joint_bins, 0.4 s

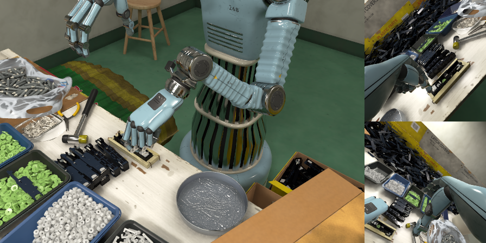R joints 103 45 -55 104 55 -98 74, 612 7 319, 0 0 -100, 100 0 0, 108, tips 16 23 126, 25 155 127, 7 155 127, -11 156 122, -28 156 103. L joints 40 18 -7 109 17 -88 12, 621 106 62, -7 2 -100, -97 23 7, 1, tips 18 -71 127, 16 -108 127, 7 -69 82, -9 -63 71, -20 -61 62. Torso joints 259. Camera 998 556 626, -58 -49 -64, -65 76 1

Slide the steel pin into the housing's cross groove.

128 128 128 128 128 128 128 255 128 128 128 128 128 128 128 128 128 128 128 128 128 128 128 124 128 128 126 129 135 125 1 128 128 128 128 129 128 128 128 127 128 128 126 128 128 126 128
